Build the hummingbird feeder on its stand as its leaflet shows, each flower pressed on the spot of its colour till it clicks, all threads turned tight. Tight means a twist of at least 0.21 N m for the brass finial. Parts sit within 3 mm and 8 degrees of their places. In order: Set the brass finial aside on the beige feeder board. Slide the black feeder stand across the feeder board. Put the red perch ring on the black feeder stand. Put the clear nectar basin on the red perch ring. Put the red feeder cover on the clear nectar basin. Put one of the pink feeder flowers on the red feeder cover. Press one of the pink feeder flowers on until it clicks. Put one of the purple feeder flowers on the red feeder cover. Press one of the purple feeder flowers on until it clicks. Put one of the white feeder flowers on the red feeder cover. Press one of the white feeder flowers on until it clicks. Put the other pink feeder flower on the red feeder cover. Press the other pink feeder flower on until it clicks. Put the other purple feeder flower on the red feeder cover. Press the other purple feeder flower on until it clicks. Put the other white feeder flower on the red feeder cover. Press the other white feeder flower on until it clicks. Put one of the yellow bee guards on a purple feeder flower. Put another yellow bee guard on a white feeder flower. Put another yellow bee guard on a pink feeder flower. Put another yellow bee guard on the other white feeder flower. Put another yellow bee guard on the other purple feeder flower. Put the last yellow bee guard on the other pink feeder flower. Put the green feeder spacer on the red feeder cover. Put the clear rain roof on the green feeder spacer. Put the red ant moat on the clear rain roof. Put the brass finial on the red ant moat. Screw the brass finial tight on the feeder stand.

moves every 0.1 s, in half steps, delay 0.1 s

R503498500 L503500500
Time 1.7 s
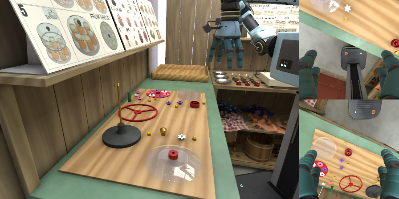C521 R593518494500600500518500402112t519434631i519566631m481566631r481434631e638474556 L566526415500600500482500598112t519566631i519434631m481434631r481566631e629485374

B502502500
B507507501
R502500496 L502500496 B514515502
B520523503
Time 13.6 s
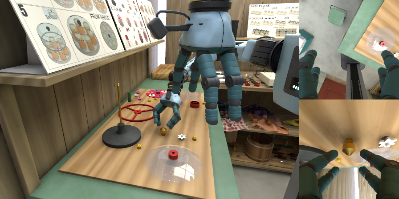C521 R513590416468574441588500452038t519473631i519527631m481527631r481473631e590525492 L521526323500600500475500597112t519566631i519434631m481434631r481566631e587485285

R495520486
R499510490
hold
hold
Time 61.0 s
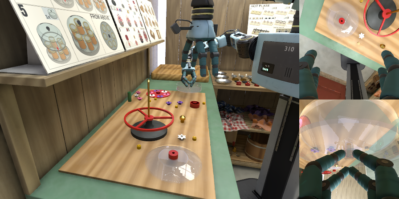C521 R561578526498573432600500498011t519486630i519514631m481505630r481495630e634513560 L536526389500600500475500597112t519566631i519434631m481434631r481566631e602486351

R449408411500506500500e469508504
R446412404500506500500e456510505
R444416399499506501500e442514504
R443418398497506500500
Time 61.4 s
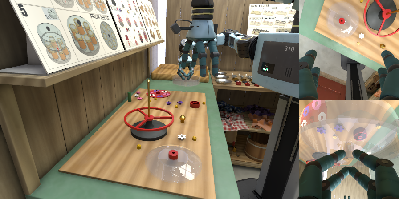C521 R552563512497574433600500495011t519486630i519514631m481505630r481495630e630513560 L536526389500600500475500597112t519566631i519434631m481434631r481566631e602486351

R442422396497508500500
R442424396499508501500
R440428395499508501500
R439430393499508501500
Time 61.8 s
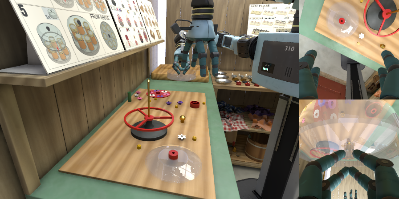C521 R541551495494574433600499491011t519486630i519514631m481505630r481495630e617516560 L536526389500600500475500597112t519566631i519434631m481434631r481566631e602485351

R438434392499508501500
R438440389499508501500
R437444388499508501500
R435450386499508501500
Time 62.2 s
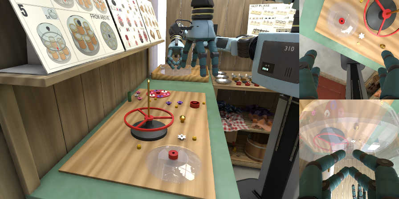C521 R530540477492574433599499487011t519486630i519514631m481505630r481495630e599520556 L536526389500600500475500597112t519566631i519434631m481434631r481566631e602485351

R432454383499508501500
R434460382500508503500
R433464380500508503500
R433470380500508503500
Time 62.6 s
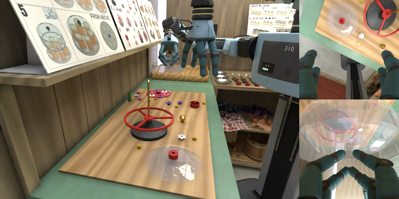C521 R519533458489574433599499483011t519487630i519514631m481505630r481495630e579522543 L536526389500600500475500597112t519566631i519434631m481434631r481566631e602485351

R433474380500508503500e422478395 Le497504503
R431480379500510503500
R433488380500510503500
R441500392500510503500
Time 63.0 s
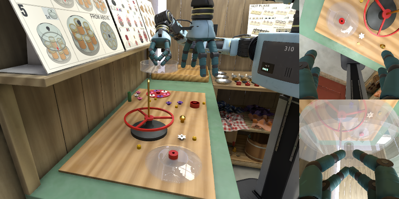C521 R507529438487573433598499479011t519487630i519514631m481505630r481495630e566520526 L536526389500600500475500597112t519566631i519434631m481434631r481566631e602485351

R450510408501508501500
R464518433
R477522456500506503500
R488518478500504503500
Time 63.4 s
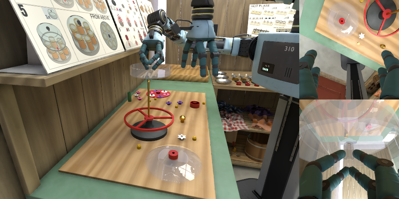C521 R499531423485574434597498476011t519487630i519514631m481505630r481495630e559517510 L536526389500600500475500597112t519566631i519434631m481434631r481566631e602485351

R496512493
hold
hold
hold
